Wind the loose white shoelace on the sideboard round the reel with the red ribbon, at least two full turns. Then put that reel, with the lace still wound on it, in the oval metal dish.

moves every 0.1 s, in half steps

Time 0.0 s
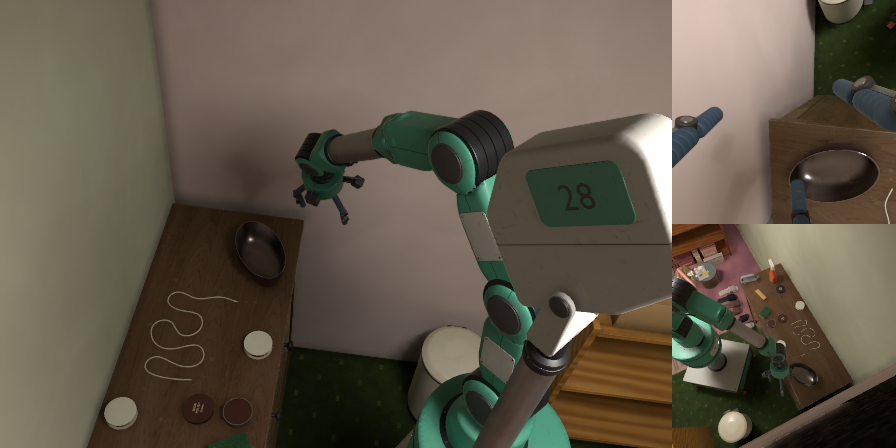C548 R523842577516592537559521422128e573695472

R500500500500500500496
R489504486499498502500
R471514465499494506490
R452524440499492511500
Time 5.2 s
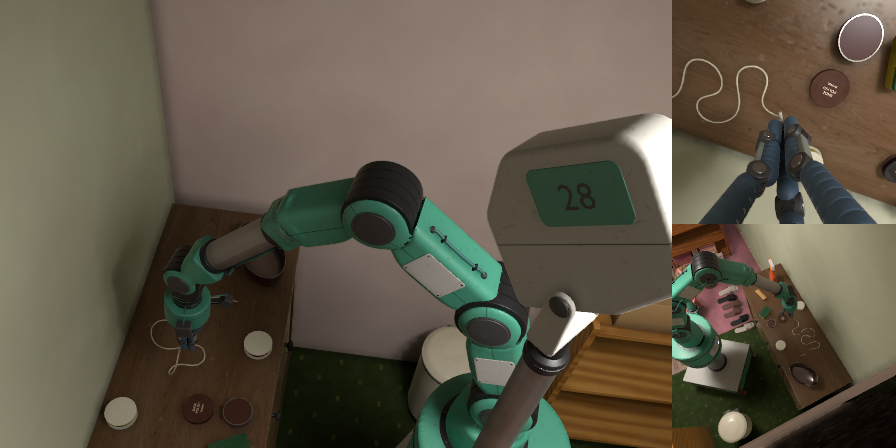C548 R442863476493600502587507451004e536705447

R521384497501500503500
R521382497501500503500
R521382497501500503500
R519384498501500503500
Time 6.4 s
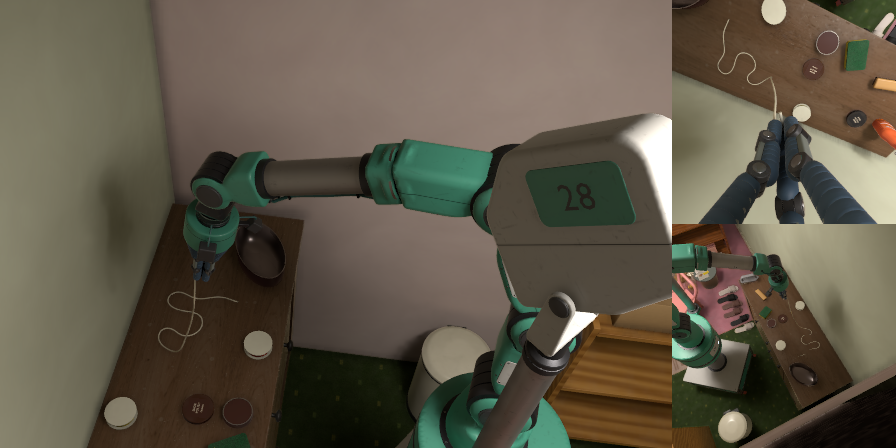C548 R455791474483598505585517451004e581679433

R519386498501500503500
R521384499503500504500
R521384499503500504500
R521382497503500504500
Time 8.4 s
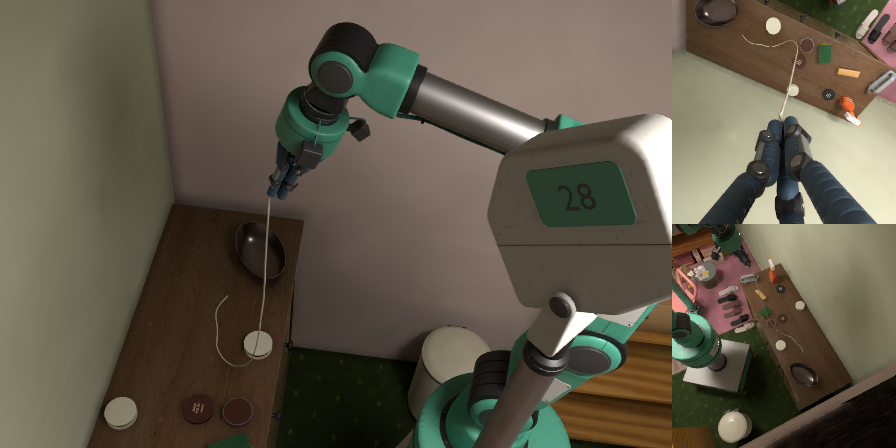C548 R496711459472596508583528452004e632675418

R609500541504500493500
R603504558505502494500
R595506570507502495500
R580514585510502494500
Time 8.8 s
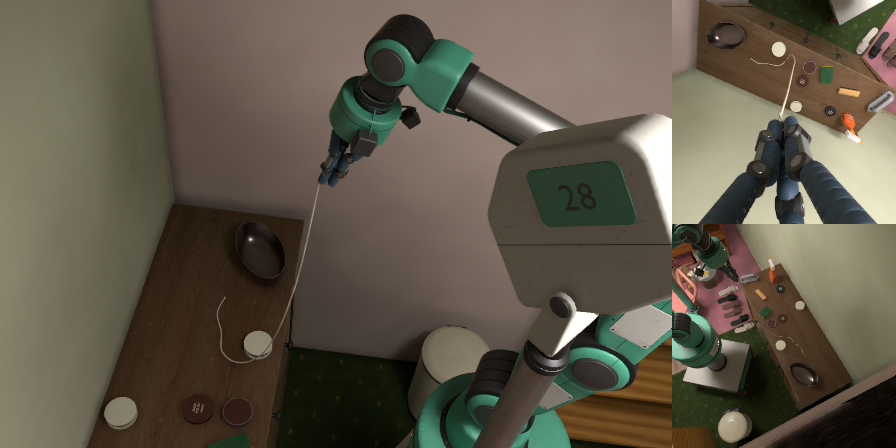C548 R516712471474596510583528452004e644678408

R569520595511502492500
R554522606511502492500
R542522613510502494500
R525522615510502494500
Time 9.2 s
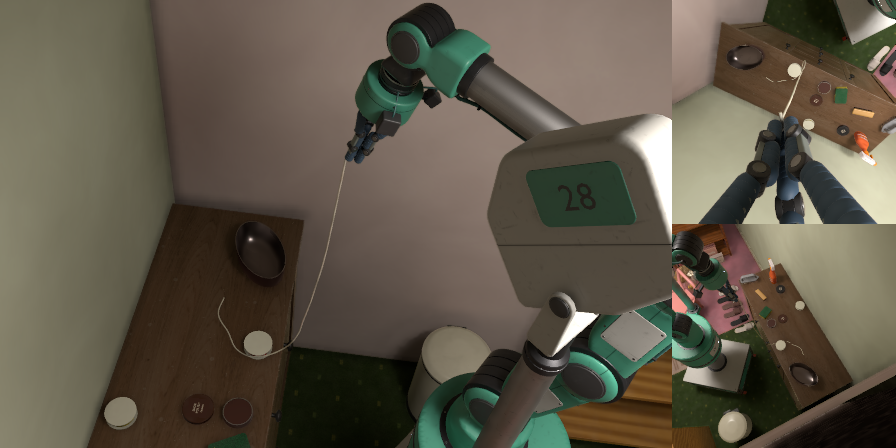C548 R527717492477596516584528453004e640678401

R508522618508502493500
R491522621507502495500
R477522618508502497500
R461522613509502500500
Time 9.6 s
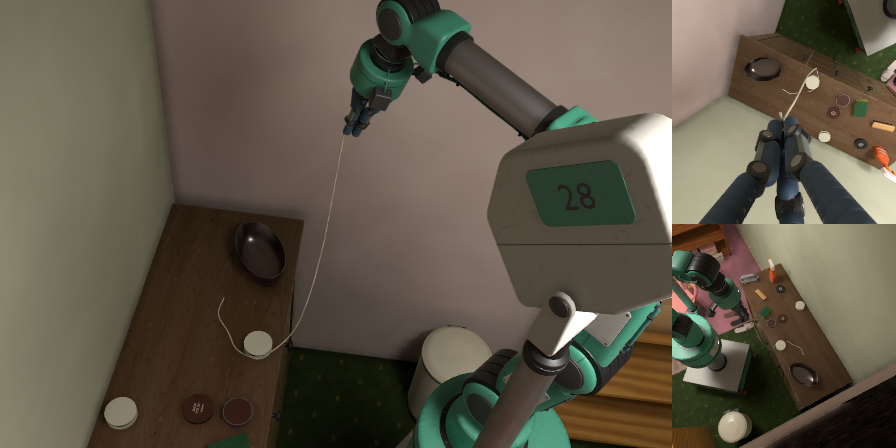C548 R525721515480596519584527453004e626675408

R449522606
R434524601506500501500
R423524591505500503500
R410524578
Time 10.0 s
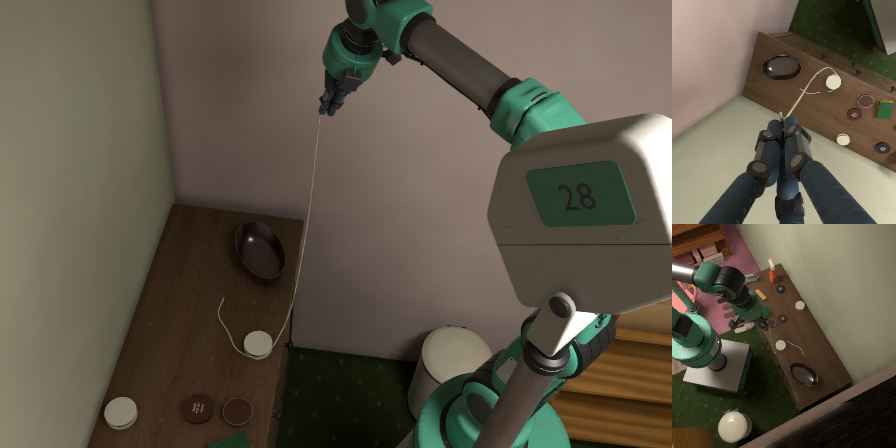C548 R511726534480595522584528454004e613673422

R400524566504500504500
R391524553504500506500
R385524536501500507500
R382524521501500507500
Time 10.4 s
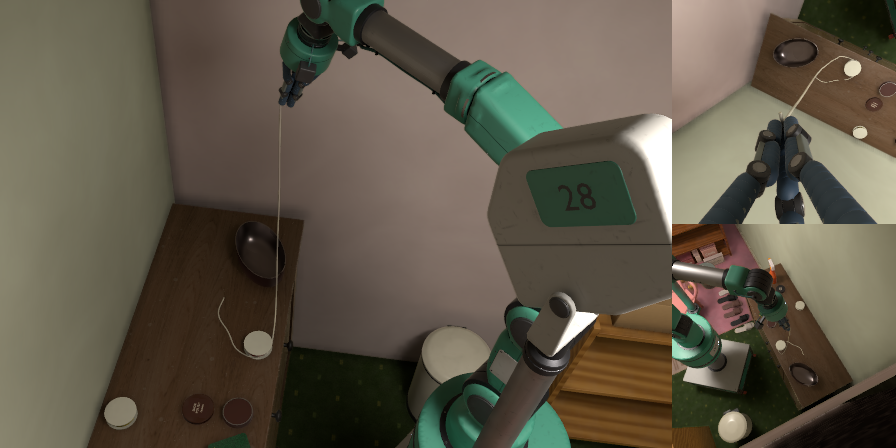C548 R490731544477595522583531454004e599675437

R380524507499498506500
R381522487498498508500
R384522473498498508500
R389524458498498508500
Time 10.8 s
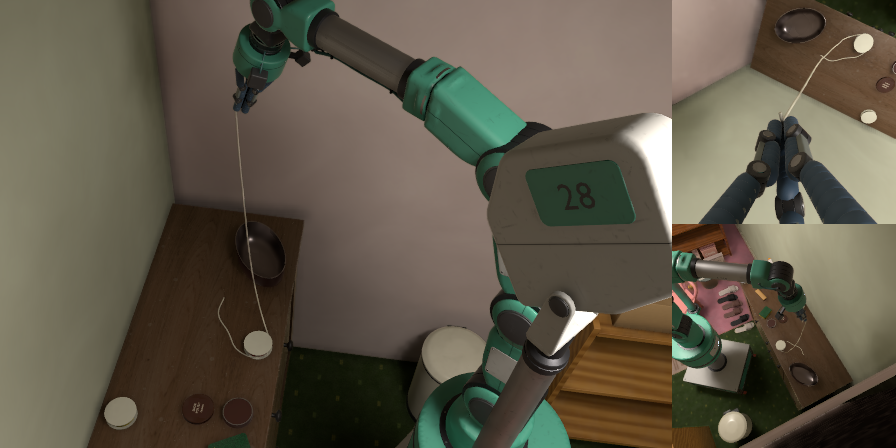C548 R466735540474594521582533454004e586677445

R395522443496498507500
R404522432495498506500
R413522418495498506500
R428522408495498506500
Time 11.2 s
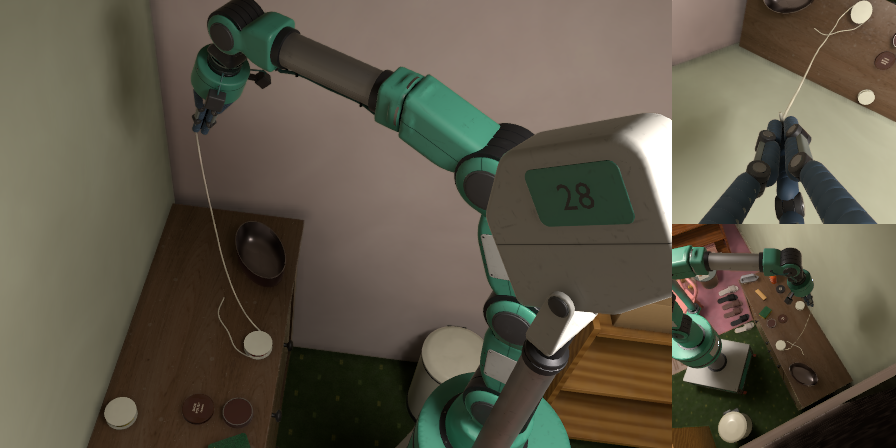C548 R448740526471594519582535454004e578679445

R441522399496498504500
R455522394494498504500
R466520393492498503500
R482516411
